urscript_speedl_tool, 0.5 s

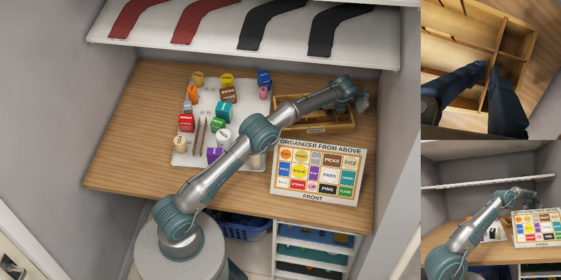R 373 1492 1254, 3 93 36, 100 -4 3, 12. Base. Camera 1526, -7 79 61, 100 9 0

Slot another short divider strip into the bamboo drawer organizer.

speedl(in_tool([0.012, 0.005, -0.033, 0.00, 0.01, 0.00]), a=5)
rq_move(221)
set_base([0.000, 0.000, 0.000])
